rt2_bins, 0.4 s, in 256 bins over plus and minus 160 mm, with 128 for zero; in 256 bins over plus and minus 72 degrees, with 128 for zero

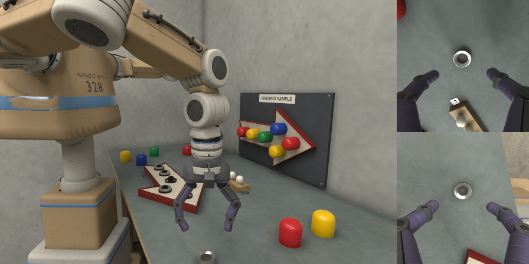R 429 -329 85, 0 0 -100, -100 0 0, 71, tips 0 -44 146, 0 44 146. L 458 447 83, 0 0 -100, 100 0 0, 71, tips 0 44 146, 0 -44 147. Base. Camera 421 -789 351, -2 99 -16, 100 2 0

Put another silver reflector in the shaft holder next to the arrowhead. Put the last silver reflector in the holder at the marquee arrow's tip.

0 128 128 107 128 128 128 131 128 132 128 128 124 128 127 129 107 128 128 128 131 128 124 128 128 132 128 128 128 128
